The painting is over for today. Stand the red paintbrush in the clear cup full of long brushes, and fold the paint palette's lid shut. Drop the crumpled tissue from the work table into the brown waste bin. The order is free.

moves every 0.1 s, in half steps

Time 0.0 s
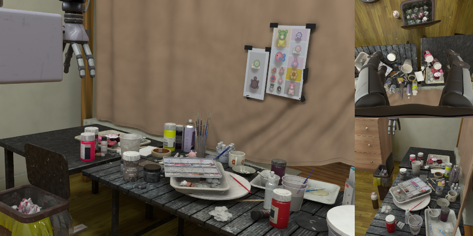C512 R416531547500600500425500566126t518426647i518574647m482574647r482426647e417470522

hold
R512500493500498500500t500506500i500494500m500494500r500506500
R535500481500496500500t500512500i500489500m500489500r500511500
R558500467500492500500i500489500m500489500r500511500
R576500454500488500500t500509499i500489499m500489499r500511499
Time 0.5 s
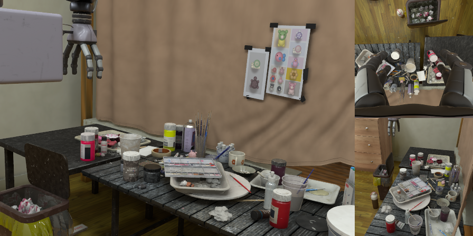C512 R426531542500600500422500563109t518438647i518563647m482563647r482437647e423470518

R587500450500488500500t500506500i500489500m500489500r500511500
R593500447500488500500t500505500i500489500m500489500r500511500
R589500449500486500500t500506500i500495500m500495500r500505500
R591500448499486498500t500507500i500496500m500496500r500504500
R591500448499488498500t500508500i500496500m500496500r500504500
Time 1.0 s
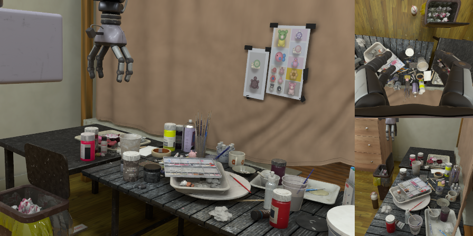C512 R451531527500600500415499553088t518447647i518552647m482552647r482448647e444470504

R593500447499488498500t500500501i500492500m500492500r500508500
R589500449499488498500t500513500i500473497m500473497r500527497
R589500449499486498500t500501500i500499500m500499500r500501500
R593500447500486500500t500501499i500501500m500501500r500499500
R591500448500488500500t500496500i500513501m500513501r500487501
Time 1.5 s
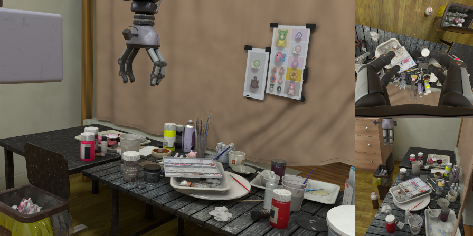C512 R476531513499600500409499542075t518452647i518543647m482543647r482457647e465470491

R591500448499488498500t500499500
R592500446499486498500
R592500446499486498500
R591500448499488498500
R592500450499488498500
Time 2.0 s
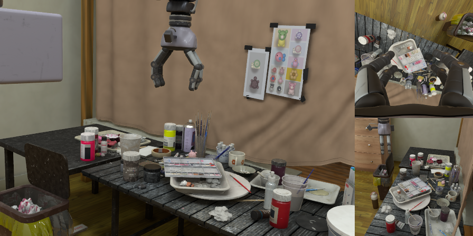C512 R499531499499600500405499531080t518452647i518548647m482548647r482452647e486470478

R591500448499488498500
R589500449499488498500
R589500449499488498500
R591500448500486500500
R585500451500488500500
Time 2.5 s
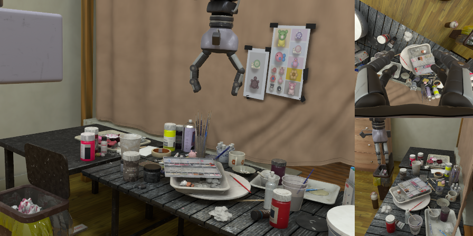C512 R524531485499600500402499519080t518452647i518548647m482548647r482452647e507470467

R572500459499490498500
R553500471499492498500
R530500483
R512500493
hold
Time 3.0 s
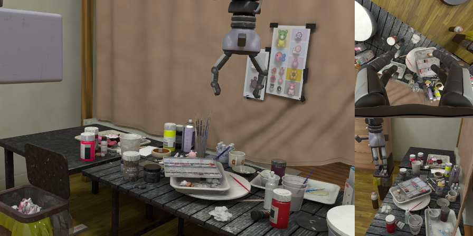C512 R537531478500600500401500513080t518452647i518548647m482548647r482452647e518470461

hold
hold
R500502500
R500508500e501508502
R500518500e501518502
R500526500e501526502
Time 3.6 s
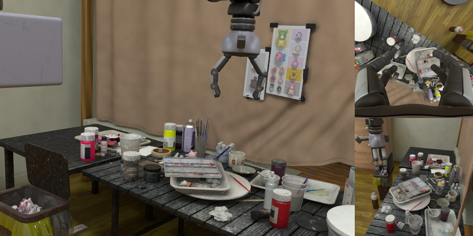C512 R537533478500600500401500514080t518452647i518548647m482548647r482452647e518472461

R500534500e501534502
R500542500e501540502
R500548500e501544502
R500556500e501544502
R500558500e501544502
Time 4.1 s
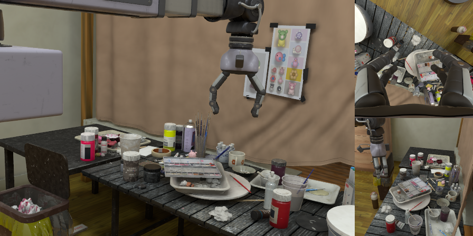C512 R537545478500600500401500514080t518452647i518548647m482548647r482452647e518483461

R500556500e501542502
R500556500e501544502
R500558500e501542502
R500558500e501542502
R500558500e501542502
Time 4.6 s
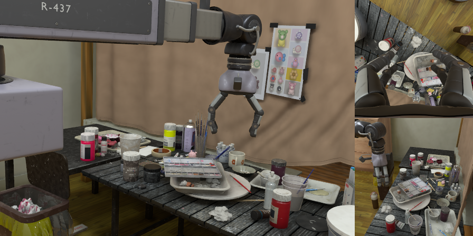C512 R537557478500600500401500514080t518452647i518548647m482548647r482452647e518496461

R500556500e501542502
R500558500e501544502
R500558500e501544502
R500558500e501544502
R500556500e501542502
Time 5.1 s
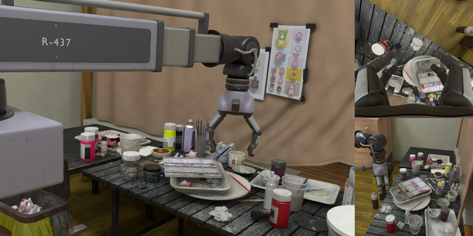C512 R537570478500600500401500514080t518452647i518548647m482548647r482452647e517508461

R500556500e501542502
R500556500e501542502
R500558500e501544502
R500556500e501542502
R500556500e501542502
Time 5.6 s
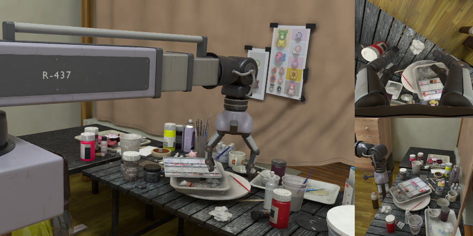C512 R537582478500600500401500514080t518452647i518548647m482548647r482452647e517520461

R500556500e501544502
R500556500e501544502
R500556500e501544502
R500556500e501542502
R500556500e501544502
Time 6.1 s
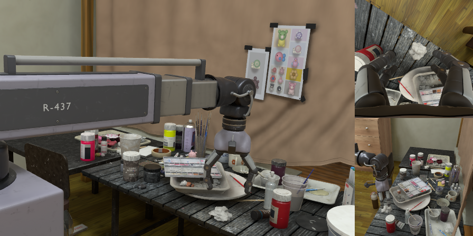C512 R537593478500600500401500514080t518452647i518548647m482548647r482452647e517533461

R500550500e501544502
R500540500e501540502
R500528500e501528502
R500514500e501514502
hold
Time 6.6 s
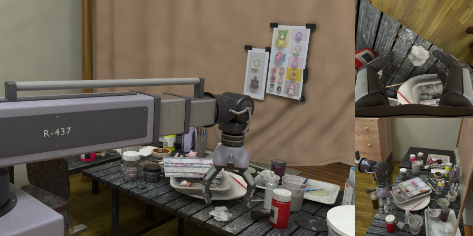C512 R537603478500600500401500514080t518452647i518548647m482548647r482452647e517542461

hold
hold
R494500507
R487500514
R486500517
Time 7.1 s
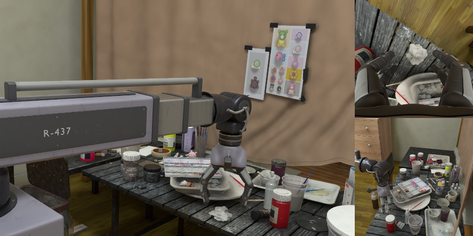C512 R535603479500600500401500514080t518452647i518548647m482548647r482452647e516542463

R488500514
R494500507
hold
hold
R500504500
R500518500e498518501
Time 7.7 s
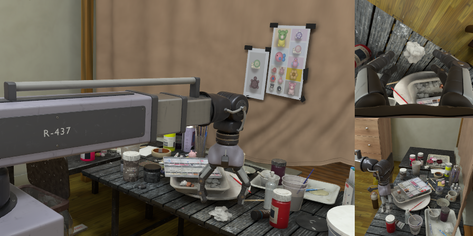C512 R534604481500600500401500514080t518452647i518548647m482548647r482452647e515542464

R500534500e499534503
R500544500e498542501
R500544500e498544501
R500534500e500534500
R500516500e500516500
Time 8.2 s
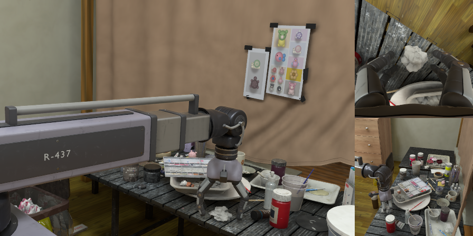C512 R534614481500600500401500514080t518452647i518548647m482548647r482452647e515552464

hold
hold
Rt500502500i500498500m500498500r500502500
Rt500508500i500493500m500493500r500507500
Rt500512500i500489500m500489500r500511500
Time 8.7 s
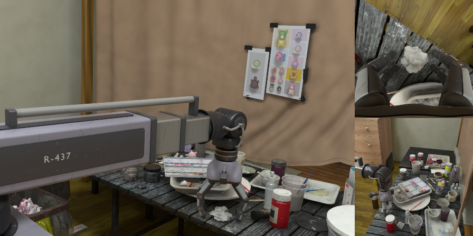C512 R534614481500600500401500514072t518456647i518544647m482544647r482456647e515553464

Rt500511500i500488500m500488500r500512500
Rt500510500i500488500m500488500r500512500
Rt500512500i500488500m500488500r500512500
Rt500512500i500488500m500488500r500512500
Rt500512500i500488500m500488500r500512500
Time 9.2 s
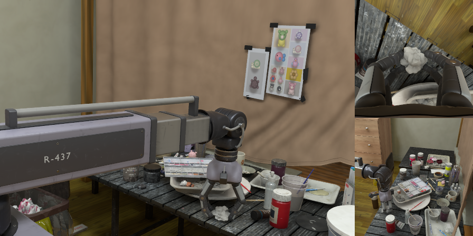C512 R534614481500600500401500514038t518474647i518528647m482527647r482473647e515553464

Rt500505498i500493498m500493498r500507498
Rt500506498i500490498m500491498r500509498
Rt500506498i500491497m500491497r500509497
hold
Rm500494499
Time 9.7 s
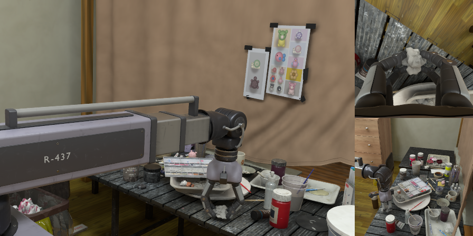C512 R534614481500600500401500514023t518480646i518520645m482519645r482480646e515553464

Ri500495499
Rr500505499
Rt500503499r500505499
R500492500r500505499e498492501
R500480500i500496499m500496499r500505499e498480501
R500472500e498472501
R500478500e500478500
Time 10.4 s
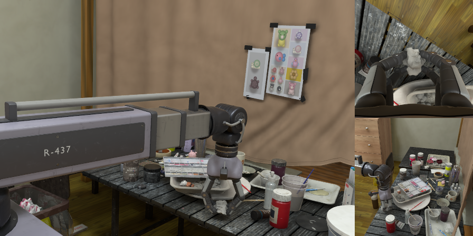C512 R534611481500600500401500514020t518481645i518518645m482518646r482482646e515549464

Rt500503500m500496499
hold
Rm500495499r500505499
Rm500496499r500504499
Rt500501500i500498500m500497500r500503500
R490500498497500499500m500499500r500502500
R470500495493502494500i500499501r500501500
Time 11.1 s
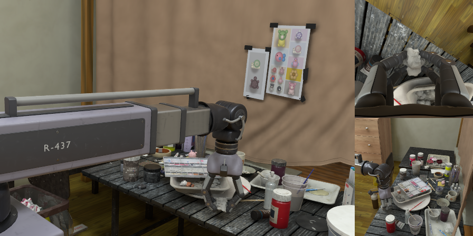C512 R533609481500600500401500514020t518482646i518518646m482518646r482482646e514548464

R443498494492504491500t500501500
R420498491489506485500i500499500m500499500
R404496489487508484500
R400494490487508484500
R400492495487508484500r500502500
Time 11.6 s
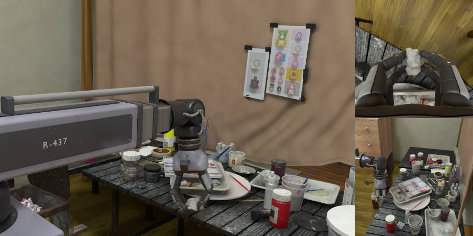C512 R511609478513598488403515519022t518481647i518520647m482520647r482481646e488548466

R399492502490508487500
R402496509495508493500
R403498517499508498500
R404500524502508499500
R405500527502508499500
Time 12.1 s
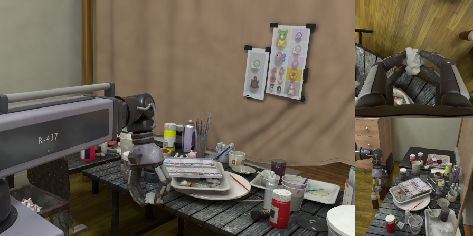C512 R484607481520596483406524525022t518481647i518520647m482520647r482480647e461548469

R403500528502508499500
R401500527503508501500
R403500526503508501500
R403500526501510502500
R403502526500510500500
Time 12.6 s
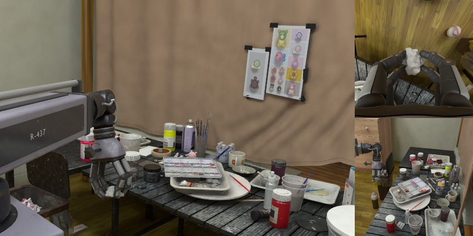C512 R460607488520596483409525532022t518481647i518520647m482520647r482480647e440548475

R405502527502508499500
R404500526503508501500
R404500526503508501500
R405502527503508501500
R403504533503508503500
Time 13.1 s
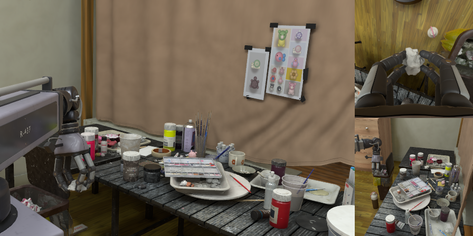C512 R433607495520597483412525540022t518481647i518520647m482520647r482480647e418548482

R410504538507508506500
R413506546510508509500
R416508549512508512500
R416508553513508514500
R421504553513508514500
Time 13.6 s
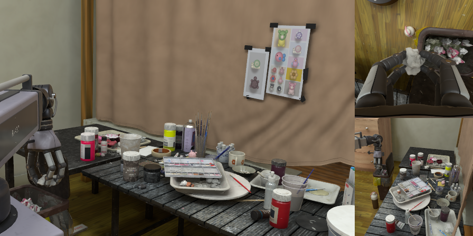C512 R406609509511599490414514549022t518481647i518520647m482520647r482480647e403548490

R421504553513508516500
R431502547513508514500
R448502535510506509500
R468502522507502506500
R486500508
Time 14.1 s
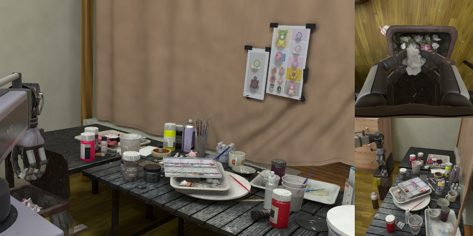C512 R389609520501600499416501555022t518481647i518520647m482520647r482480647e394548496

R496500502501500502500
hold
hold
Rt500500499i500499500m500499500r500501500
Rt500493500i500506500m500506500r500495500
Rt500484500i500515500m500515500r500486500
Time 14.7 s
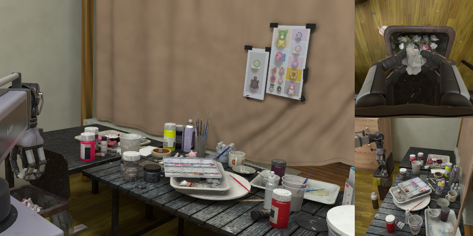C512 R388609520500600500416500555030t518477647i518523647m482523647r482477647e394548496

Rt500482500i500518499m500518499r500483499
Rt500486500i500516499m500515499r500485499
Rt500493500i500508500m500508500r500492500
Rt500498500m500503500r500497500
Rr500499500
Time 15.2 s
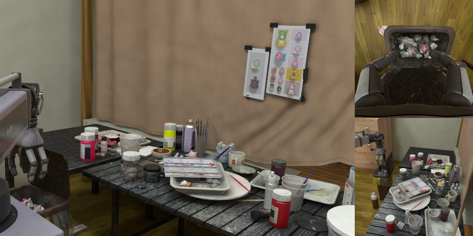C512 R388609520500600500416500555062t518461647i518539647m482539647r482461647e394548496

hold
hold
R520500485499502507500
R541500469496504517500
R563496454493506525500
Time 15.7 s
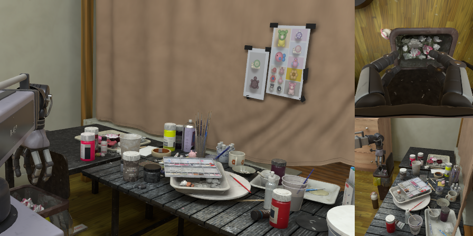C512 R394609516492600498418494556062t518461647i518539647m482539647r482461647e400548493

R577492446493506529500
R585486440492508532500
R583482441492508532500
R586480442492508532500
R583480449494508527500
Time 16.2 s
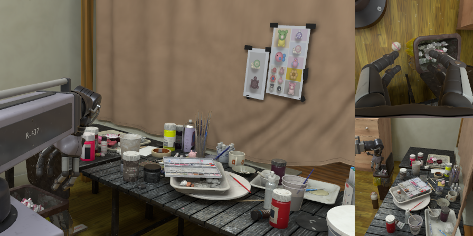C512 R416605500462592493427475563062t518461647i518539647m482539647r482461647e433548480

R591486470503508518500
R597494493517510508500
R602498509524512501500
R598498517527514497500
R598496521529514496500
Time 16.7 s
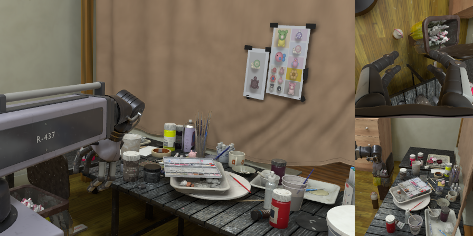C512 R443603500457589514436458564062t518461647i518539647m482539647r482461647e458548469

R600492520532512497500
R599488519530512498500
R597482519530514498500
R594478521528514499500
R597476519530512498500
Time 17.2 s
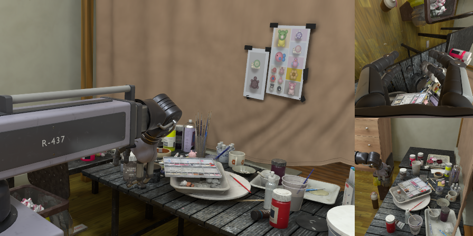C512 R467598506460582541442443558062t518461647i518539647m482539647r482461647e478548460

R596472520530512500500
R592470517529512501500
R595468518527512502500
R592472517523512499500
R597486513515514494500
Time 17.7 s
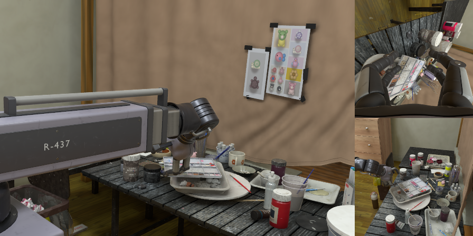C512 R496589512467568566448429547062t518461647i518539647m482539647r482461647e497548454

R596504507503518488500
R593516504495520483500
R585518501492518482500
R570514501494516485500
R546510502496512491500
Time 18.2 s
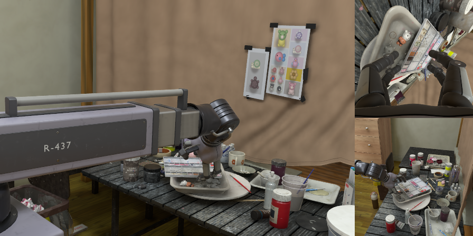C512 R519593513487573567448438558062t518461647i518539647m482539647r482461647e508548455

R522506501498506494500
hold
hold
Rt500501500
Rt500508502i500496503m500496503r500504503
Rt500532504i500486507m500487507r500514507
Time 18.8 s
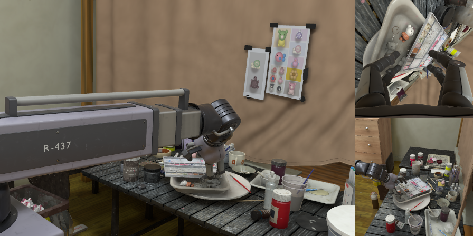C512 R521593513489574566448439559057t518465648i518538648m482538648r482462648e509548455

Rt500553498i500479508m500476508r500521508
Rt500566485i500474506m500474506r500526506
Rt500552480m500481502
Rt500530484m500490500
Rt500514491i500490499m500493499r500503500
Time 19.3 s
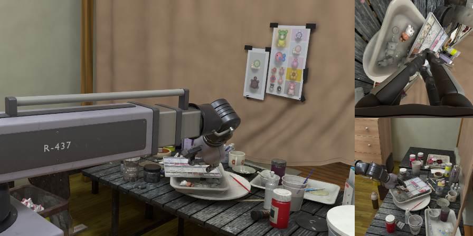C512 R521593513489574566448439559000t518522644i518531658m482513656r482488656e509548456

Rt498507495i500481496m500494497r500504497
Rt492496499i500476484m500492485r500505486
Rt487485502i500478466m500496467r500506467
Rt485480501i500483456m500504459r500498458
Rt489481502m500506466r500496465
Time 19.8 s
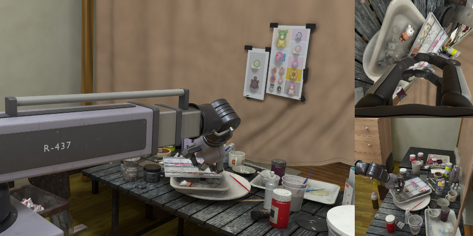C512 R521593513489574566448439559000t506508646i518512632m482506628r482493629e509548456

Rt495491499i500498478r500496483
Rt497496499i500505495r500496497
Rt499500500i500503497m500502498r500498497
R500502500500500500500t499501500i500502497
R501510502493500499500t500501500i500500497
